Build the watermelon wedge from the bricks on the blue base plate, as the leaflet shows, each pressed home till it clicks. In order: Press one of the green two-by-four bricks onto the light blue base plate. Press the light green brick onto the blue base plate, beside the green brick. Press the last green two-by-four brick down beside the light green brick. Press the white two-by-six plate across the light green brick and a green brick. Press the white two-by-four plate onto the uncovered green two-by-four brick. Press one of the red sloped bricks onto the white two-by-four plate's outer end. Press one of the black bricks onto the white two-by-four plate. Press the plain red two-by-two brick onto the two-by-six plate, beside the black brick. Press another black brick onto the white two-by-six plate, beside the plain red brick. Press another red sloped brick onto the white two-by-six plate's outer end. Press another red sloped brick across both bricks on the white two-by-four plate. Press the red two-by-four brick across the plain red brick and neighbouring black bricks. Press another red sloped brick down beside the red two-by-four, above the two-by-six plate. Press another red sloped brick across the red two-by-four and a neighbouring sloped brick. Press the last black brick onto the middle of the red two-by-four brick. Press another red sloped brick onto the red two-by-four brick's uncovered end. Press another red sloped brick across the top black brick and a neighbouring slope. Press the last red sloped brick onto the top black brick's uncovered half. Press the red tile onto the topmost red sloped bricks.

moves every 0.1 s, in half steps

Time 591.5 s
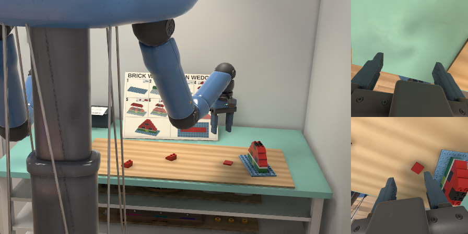C518 R548661692501600500589500545053e510624625 L380668686500600500600500504094e379632610

R393514504500472500500
R393524504500472503500
R393540504500470503500
R395550504499472502500
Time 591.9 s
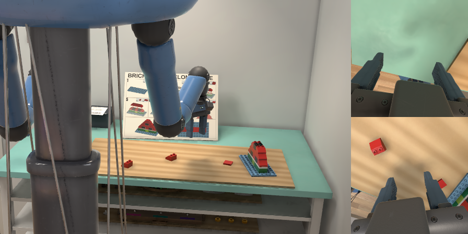C518 R524667693500600500577500564053e499629620 L380668686500600500600500504094e379632610

R407554503500476500500
R424550502502480501500
R443542501502486501500
R460532500499490502500
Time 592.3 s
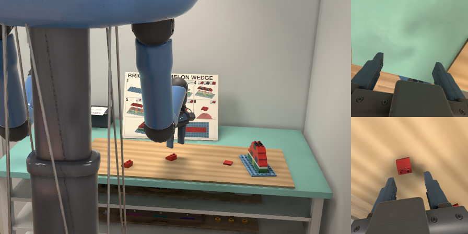C518 R506678694501600500566500575053e492631616 L380668687500600500600500504094e379632610

R479516500
R494504500502498501500
hold
hold
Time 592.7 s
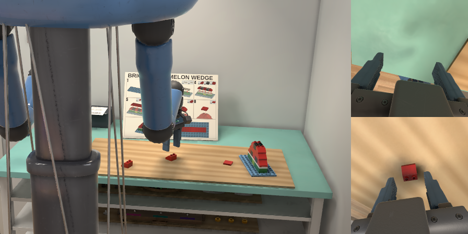C518 R504680694500600500564500577053e492632615 L380668687500600500600500504094e379632610

hold
R500506500
R500514500
R500522500
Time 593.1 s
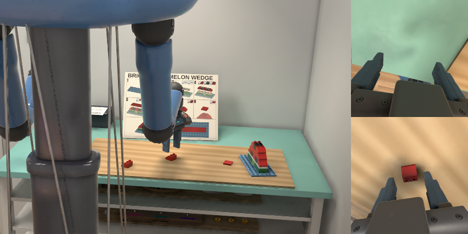C518 R504682694500600500564500577053e492632615 L380668686500600500600500504094e379632610

R500526500500502500500
R501528498
R501526498
R500520497
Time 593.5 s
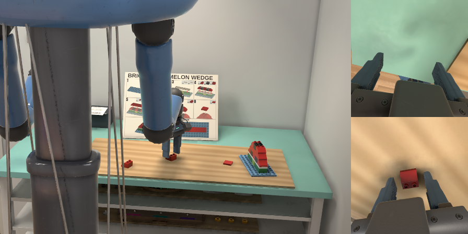C518 R504688694500600500565500576053e492632615 L380668686500600500600500504094e379632610

R500512500
hold
R500500500
R500500500500500500460
R500500500500500500460
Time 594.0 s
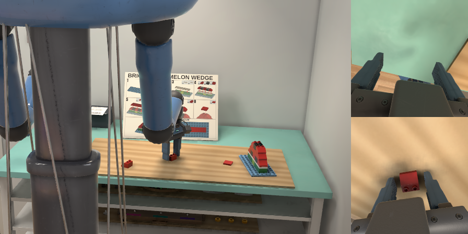C518 R504690693500600500565500576053e492632615 L380668686500600500600500504094e379632610

R500498500500500500460
hold
R500500500500500500460
R500500500500500500469
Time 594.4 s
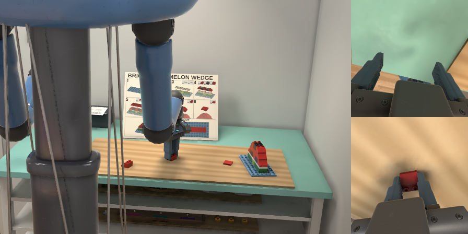C518 R504689694500600500565500576031e492632615 L380668686500600500600500504094e379632610

hold
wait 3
R513488498500504500500
R528474498500508500500
R544462496500512500500
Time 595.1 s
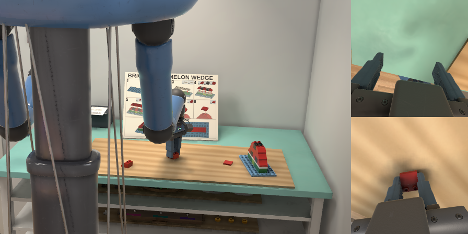C518 R507687693500600500567500574030e493632615 L380668687500600500600500504094e379632610

R559450493500516500500
R575436494500518500500
R588426495498522499500
R592430493498524499500
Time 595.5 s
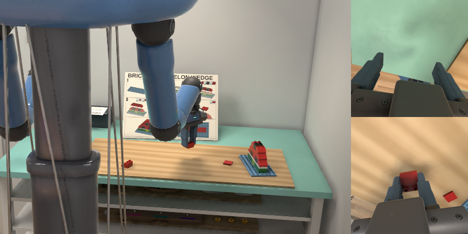C518 R523673692500600500577500564030e498630618 L380668686500600500600500504094e379632610

R593438491500524500500
R593452491500524500500
R592464493498524499500
R592476493498524499500
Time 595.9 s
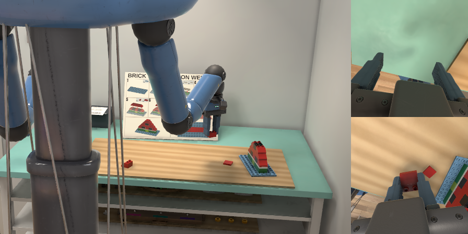C518 R543662690499600500588501548030e508626623 L380668686500600500600500504094e379632610

R592486493501524498500
R592494493501524498500
R592498493498524499500
R592502493498524499500
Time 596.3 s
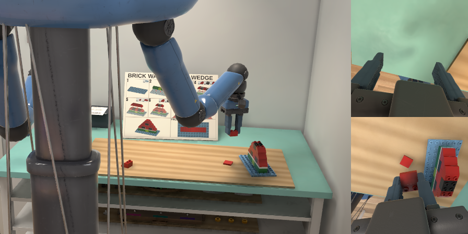C518 R564660689500600500595501531030e518620626 L380668686500600500600500504094e379632610

R590506492501522498500
R579506492501520498500
R563506495501516498500
R548506497501512498500
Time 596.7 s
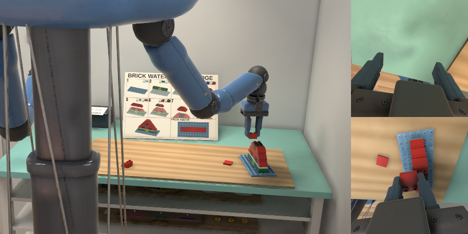C518 R582662687500600500599500516030e528614629 L380668686500600500600500504094e379632610

R534506498500508500500
R517502499500504500500
hold
hold
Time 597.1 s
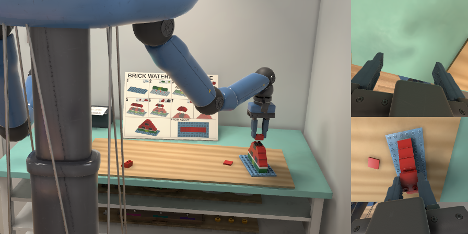C518 R586663687500600500599500512030e531611630 L380668687500600500600500504094e379632610

hold
hold
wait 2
R500504500
R498508499
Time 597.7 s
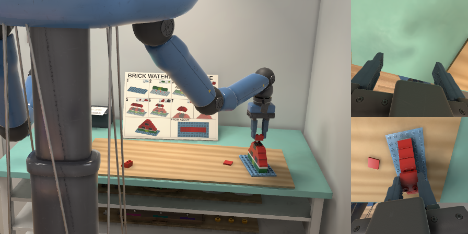C518 R586663687500600500599500512030e531611630 L380668686500600500600500504094e379632610

R498510499
R500510500
R500508500
R500506500
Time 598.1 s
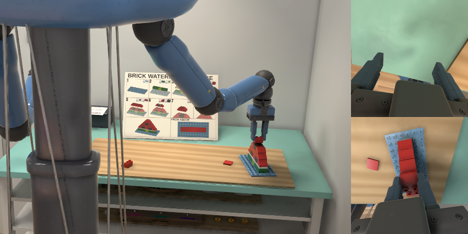C518 R586666687500600500599500512030e531611630 L380668686500600500600500504094e379632610

R500506500
R500508500
R500510500
R500516500
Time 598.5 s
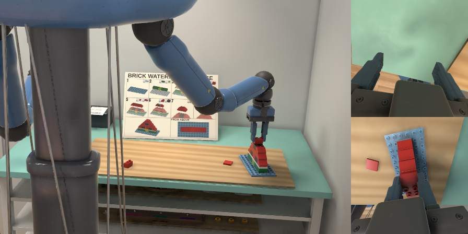C518 R586666687500600500599500512030e531611630 L380668686500600500600500504094e379632610

R500522500
R500522500
hold
hold
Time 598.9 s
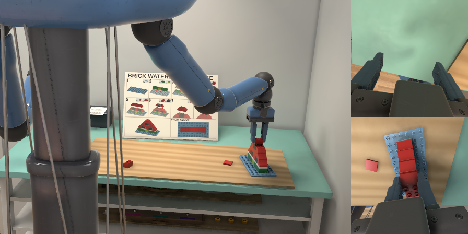C518 R586667687500600500599500512030e531611630 L380668686500600500600500504094e379632610

R500516500
R498512499
R498506499
R500504500
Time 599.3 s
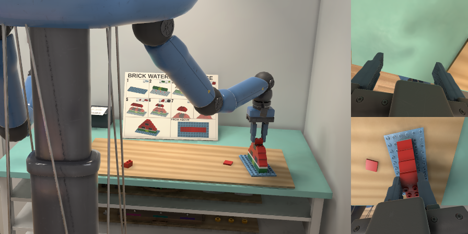C518 R586667687500600500599500512030e531612629 L380668686500600500600500504094e379632610

R500502500
hold
hold
R498502499500500500523
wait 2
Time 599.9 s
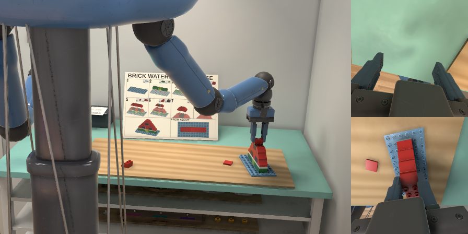C518 R586667687500600500599500512030e531612629 L380668686500600500600500504094e379632610

hold
hold
hold
hold
hold
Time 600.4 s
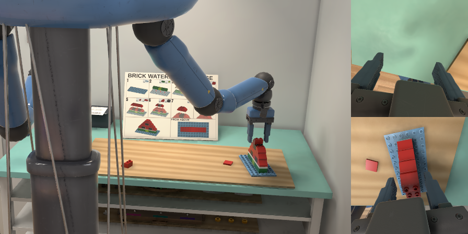C518 R586667687500600500599500512053e531612629 L380668686500600500600500504094e379632610

R500486500
R500472500
R500466500
R497466500500502500500
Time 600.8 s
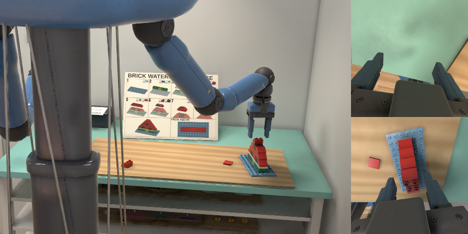C518 R586662687500600500599500512053e531612629 L380668686500600500600500504094e379632610

R486466498499508502500
R471470496499514502500
R451484495500524500500
R432498493500534500500
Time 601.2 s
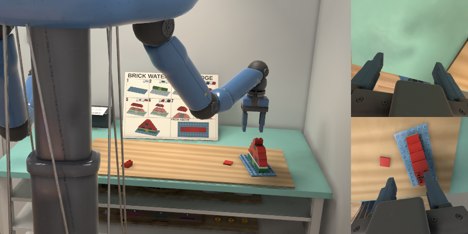C518 R578657686500600500600500497053e527615628 L380668686500600500600500504094e379632610

R413508490500542500500
R399516488500550500500
R390522488499554502500
R387526489499556502500
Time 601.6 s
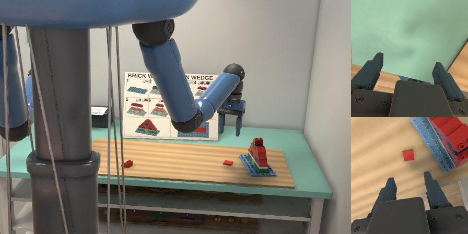C518 R555660684501600500591499459053e514625622 L380668686500600500600500504094e379632610

R389530487499558502500
R389532487500558503500
R387528489502556501500
R387524489500556500500
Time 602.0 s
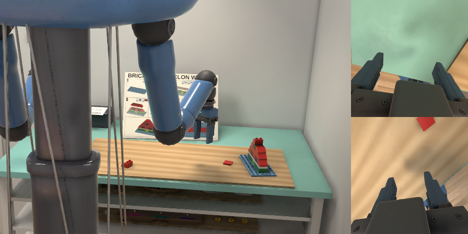C518 R530667681501600500565500424053e500632612 L380668687500600500600500504094e379632610

R387520489499556502500
R387516489500556503500
R387512489502558501500
R387510489502558501500
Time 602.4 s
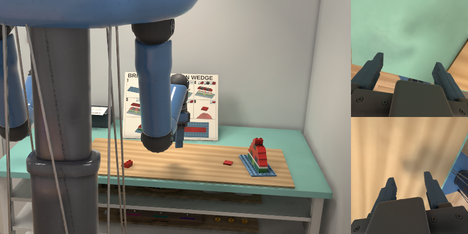C518 R505670678501600500526500403053e491635604 L380668687500600500600500504094e379632610

R387506489500556503500
R387506489499556502500
R387516489499558502500
R390524488500556503500
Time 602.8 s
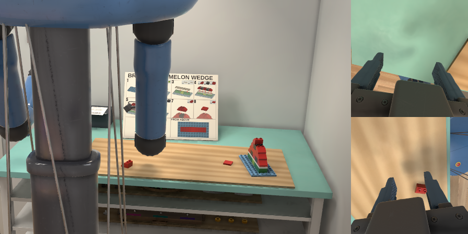C518 R480673675501600500482500402053e486636599 L380668686500600500600500504094e379632610

R402526491502548501500
R419528492502540501500
R440528495500530503500
R459524496499522502500
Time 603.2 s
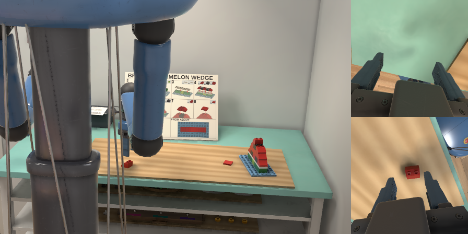C518 R464679673500600500456500410053e483636598 L380668686500600500600500504094e379632610

R479514497
R494504500502502501500
R500500500
R500500500
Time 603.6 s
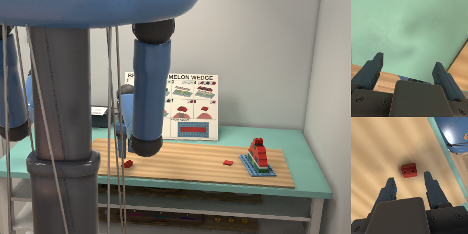C518 R462680673500600500453500412053e483636597 L380668686500600500600500504094e379632610

hold
hold
R500506500
R500514500
R500522500
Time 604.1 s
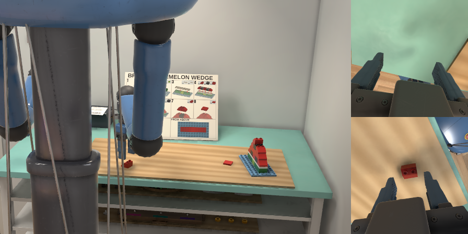C518 R462682673500600500453500411053e483636597 L380668686500600500600500504094e379632610

R500526500
R501528498
R501526498
R500520500
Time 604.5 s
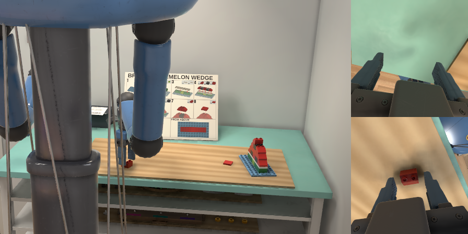C518 R462688673500600500454500411053e483636596 L380668686500600500600500504094e379632610

R498512499
hold
R500502500
R500500500500500500460
